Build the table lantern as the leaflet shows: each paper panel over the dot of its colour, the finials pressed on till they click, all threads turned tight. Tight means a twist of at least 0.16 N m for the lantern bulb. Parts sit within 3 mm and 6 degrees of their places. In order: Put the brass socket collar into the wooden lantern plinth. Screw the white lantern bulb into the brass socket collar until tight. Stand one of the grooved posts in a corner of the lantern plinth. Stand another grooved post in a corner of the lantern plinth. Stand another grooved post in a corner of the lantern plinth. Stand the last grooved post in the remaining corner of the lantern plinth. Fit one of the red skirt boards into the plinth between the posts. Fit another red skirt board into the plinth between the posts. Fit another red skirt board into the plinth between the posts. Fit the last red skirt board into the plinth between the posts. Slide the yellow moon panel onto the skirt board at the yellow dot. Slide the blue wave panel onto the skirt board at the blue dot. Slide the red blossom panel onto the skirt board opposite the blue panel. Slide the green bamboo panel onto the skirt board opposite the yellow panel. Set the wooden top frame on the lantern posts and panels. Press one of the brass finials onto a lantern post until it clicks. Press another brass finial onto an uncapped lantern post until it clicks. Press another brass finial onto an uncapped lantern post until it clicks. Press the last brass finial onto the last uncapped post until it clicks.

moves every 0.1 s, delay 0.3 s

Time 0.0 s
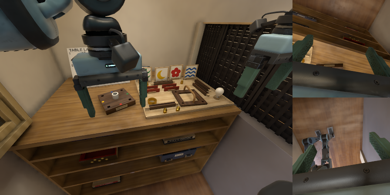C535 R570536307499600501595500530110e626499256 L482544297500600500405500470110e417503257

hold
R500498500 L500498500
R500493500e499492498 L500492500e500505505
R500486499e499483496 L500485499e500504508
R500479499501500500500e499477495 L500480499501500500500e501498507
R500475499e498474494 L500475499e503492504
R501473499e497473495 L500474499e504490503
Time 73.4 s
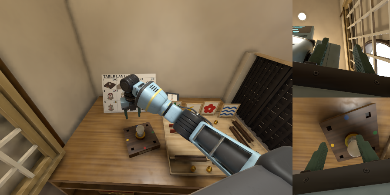C535 R479612359498600500597502523060e538579314 L428597227481413545404507474052e444604138

hold
hold
hold
hold
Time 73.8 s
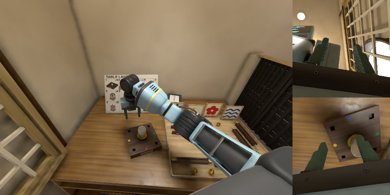C535 R479611360498600501597501524060e539579316 L428597228481412544404508474052e445604140

hold
hold
R508501496500496500496e513502502
R518502490500491500494e527504504
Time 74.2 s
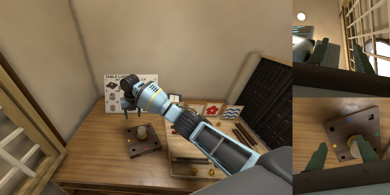C535 R479612360498600501597501524060e539579315 L428597228481413544404508474052e445604139

R528503484500487500500e540505505
R533504481500483500494e548501505
R537505479500481500500e553495505
R538505478499481500500e555487503
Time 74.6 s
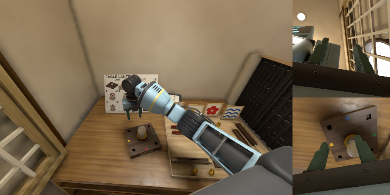C535 R483612358498600501596501530054e545580316 L428597228481413544404508474052e445604139

R538507477499481500500e553484500
R538508477499481500500e548490495
R538511477499480499500e544499490
R538513478499480499497
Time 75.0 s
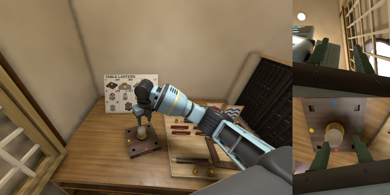C535 R498614349498600501584501554048e567578317 L428597228481413545404508474052e445604139

R538513478499481500500
R538514478499481500500
R538514478500481500500
R538514478500481499500
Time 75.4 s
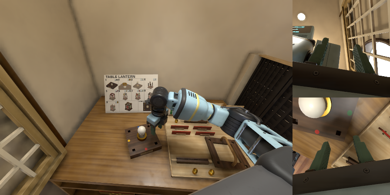C535 R514619339499600501565500576045e587576314 L428597228481413545404508474052e445604139

R538513478499481499500
R537513478499481499500
R537514478499481500500
R535513479500482500500
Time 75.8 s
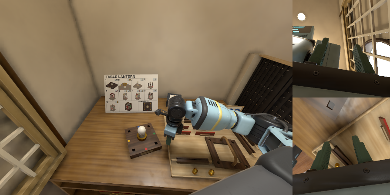C535 R531625329499600501541500591045e604576305 L428597228481413545404508474052e445604139

R529510483500486500500
R521507488500490499500
R511504494499495499500
R503502498499498500500
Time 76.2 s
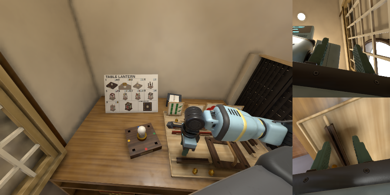C535 R547630320499600500514500599045e619571294 L428597228481413545404508474052e445604139

hold
R500500500
R499501500
R494507498500501500500
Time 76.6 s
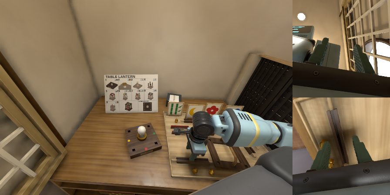C535 R552632316500600500504500600045e624569289 L428597228481413545404508474052e445604139

R490515496
R489521496501501500500
R490524497
R494525498
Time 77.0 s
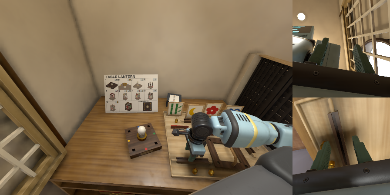C535 R550635316500600500505500600045e623570290 L428597228481413544404508474052e445604139

R498521500
R500512500
hold
hold
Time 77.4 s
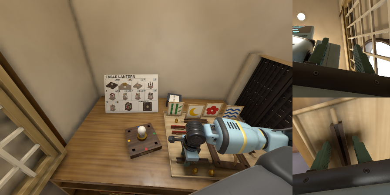C535 R547645315500600500506500600045e619576291 L428597228481413544404508474052e445604139

R500500500500500500460
R500500500500500499460
R500500500500500499461
R500500500500500500500
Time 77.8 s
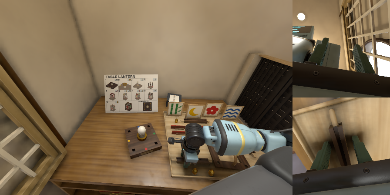C535 R547647315500600501506500600045e619577291 L428597228481413544404508474052e445604139

hold
hold
R500491500 L500497502505503500500
R498482499 L501493504511507500500
R494480499500502500500e498492506 L500488506516512501500
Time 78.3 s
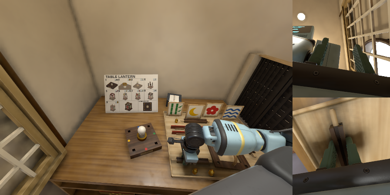C535 R547647315500600501506499600021e619577291 L428597228481413544404508474052e445604139

R489484498500505500500 L498485508520515502500
R487487497500511500500 L497484507521516503500
R485488497500516500500 L497484506521517504500
R483488496500518500500 L497484505521518505500
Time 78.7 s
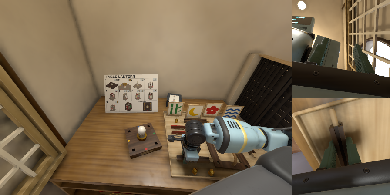C535 R546641315500600501507499600021e619575292 L428594229485407533402510485052e441609144

R480487496500518500500 L496485504520518506500
R479486496500519500500 L501487506518517509500
R479485496500519500500 L509488509516517512500
R479485496500518500500 L525491514511514518500
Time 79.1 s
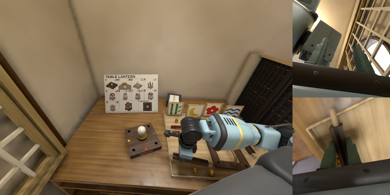C535 R540635313500600500527500596021e614577296 L427588232496400505401505513052e430618156

R479486496500518500500 L540494519506510523500
R480486497500519500500 L550499522502506525500
R480485497500519500500 L554503524500503526500
R480485497500519500500e479499513 L556508525499499526500
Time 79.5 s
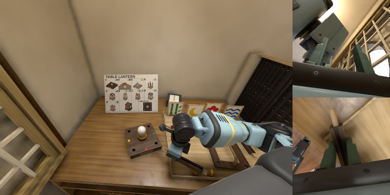C535 R531629311500600500553500585021e607580301 L432583236512403481408481536052e420624170

R480485498500519500500e480490516 L555512525498496526500
R481486499500519500500e482483517 L554516526498493526500
R481486499500519500500e482484516 L552519528500492526500
R481485499501518500500e481483514 L549522531501490526500
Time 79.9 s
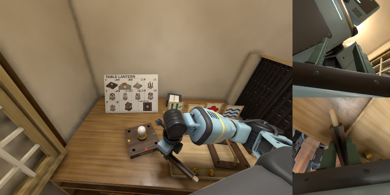C535 R522623310500600500575500567021e597582306 L454584246545414477424449540052e417627182

R482485499500518500500e481485513 L546524533502489526500
R483486499500517501500e483485511 L542525535503487526500
R485489499500515501500e485486510 L538527538504485525500
R491492499500509500500e491489506 L533525540506484524500
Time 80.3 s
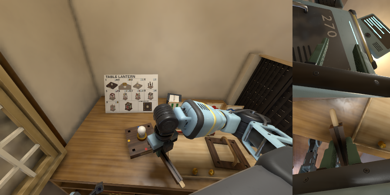C535 R514617309501600500590499543021e589575313 L476591257576437484444424533052e416629191

R497498500 L528524542507484523500
R500500500500501500500 L522521544508483521500
L517518544509483520500e504499521
L511512536509485516500e504499517
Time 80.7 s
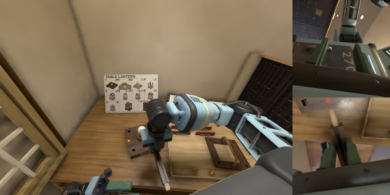C535 R508612308500600500597500523021e583569317 L493602273595469497470407519052e416629202

L507506527507489511500
L503503515504494506500
hold
L500501500500499500500
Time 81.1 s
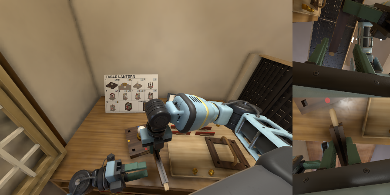C535 R508612309500600500597500522021e583569317 L500609290598495517495400503052e417629212

hold
R499500500
R492499499
R483499498
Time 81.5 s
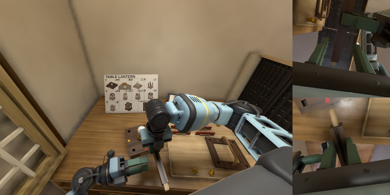C535 R508612309500600500597500522021e583569317 L501610294597500522500400499052e417628213

R475499497
R471499497
R474499497
R480499498e480494504
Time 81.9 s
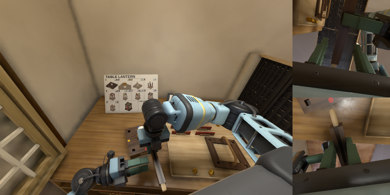C535 R504612308500600500597500523021e579569318 L501610294597499523500400499052e417629213

R489499499e490492503
hold
L500500500
L500500500500500500460
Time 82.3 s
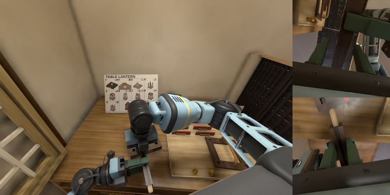C535 R493611307501600500597499522021e568569320 L501610294597499523500400499052e417629213

L500500500500500500460
L500500500500500500460
L500500500500500500468
hold
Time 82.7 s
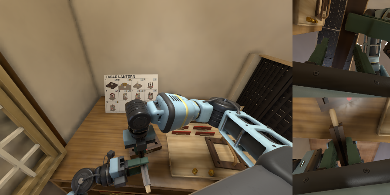C535 R492611307500600500597500522021e567568321 L501610294597499523500400499046e417629213

R500500500
hold
hold
R500500500500500500525
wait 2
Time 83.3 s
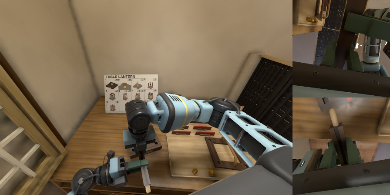C535 R492611307500600500597500522021e567568321 L501610294597499523499400499021e417629213

hold
R500495500
R500487500e499489503
R500476498e499475505
